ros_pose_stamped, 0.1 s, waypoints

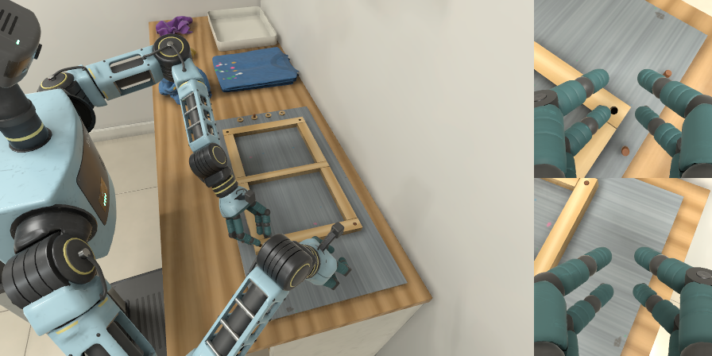R 544 -287 150, 60 21 -77, 33 -94 0, 18, tips 19 -17 131, 19 17 131, -19 17 131, -19 -17 131. L 428 -139 92, 33 -60 -73, -87 -49 1, 23, tips 19 19 132, 19 -19 131, -19 -19 131, -19 19 131. Base. Camera 300 -558 798, 23 63 -75, 94 -33 1
right_pose: {position: {x: 0.5441, y: -0.2875, z: 0.1503}, orientation: {x: -0.928, y: -0.156, z: -0.334, w: 0.059}}
right_gripper: {position: 0.0177}
right_thumb: {thumb_x: 0.0186, thumb_y: -0.0167, thumb_z: 0.1314}
right_index: {index_x: 0.0186, index_y: 0.0172, index_z: 0.1314}
right_middle: {middle_x: -0.0186, middle_y: 0.0170, middle_z: 0.1312}
right_ring: {ring_x: -0.0186, ring_y: -0.0167, ring_z: 0.1314}
left_pose: {position: {x: 0.4279, y: -0.1388, z: 0.0918}, orientation: {x: 0.802, y: -0.469, z: 0.318, w: 0.190}}
left_gripper: {position: 0.0226}
left_thumb: {thumb_x: 0.0186, thumb_y: 0.0195, thumb_z: 0.1315}
left_index: {index_x: 0.0186, index_y: -0.0193, index_z: 0.1313}
left_middle: {middle_x: -0.0186, middle_y: -0.0192, middle_z: 0.1313}
left_ring: {ring_x: -0.0186, ring_y: 0.0193, ring_z: 0.1309}
base: {forward: 0.0000, left: 0.0000, turn_left: 0.000}

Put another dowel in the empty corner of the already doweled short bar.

right_pose: {position: {x: 0.5224, y: -0.3011, z: 0.1574}, orientation: {x: -0.928, y: -0.164, z: -0.330, w: 0.058}}
right_gripper: {position: 0.0181}
right_index: {index_x: 0.0186, index_y: 0.0178, index_z: 0.1311}
right_middle: {middle_x: -0.0186, middle_y: 0.0169, middle_z: 0.1315}
right_ring: {ring_x: -0.0186, ring_y: -0.0166, ring_z: 0.1314}
left_pose: {position: {x: 0.4067, y: -0.2016, z: 0.0853}, orientation: {x: 0.748, y: -0.545, z: 0.304, w: 0.227}}
left_thumb: {thumb_x: 0.0186, thumb_y: 0.0194, thumb_z: 0.1316}
left_index: {index_x: 0.0186, index_y: -0.0195, index_z: 0.1313}
left_middle: {middle_x: -0.0186, middle_y: -0.0193, middle_z: 0.1313}
left_ring: {ring_x: -0.0186, ring_y: 0.0193, ring_z: 0.1311}
base: {forward: 0.0001, left: -0.0006, turn_left: 0.001}
